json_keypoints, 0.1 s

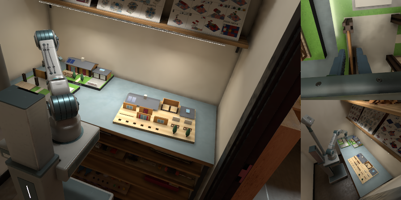R 527 455 82, 0 0 -100, -100 -3 0, 21. Base. Camera -572 -520 854, 82 17 -55, 29 -94 15
{"arm": {"points": [526.7, 454.3, 202.4, 547.5, 455.1, 82.4, 506.5, 454.0, 82.3]}, "base": [0.0, 0.0, 0.000]}

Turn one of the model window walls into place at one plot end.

{"arm": {"points": [526.6, 448.3, 226.2, 547.4, 448.3, 106.2, 506.4, 448.6, 106.1]}, "base": [-0.1, 0.0, 0.000]}
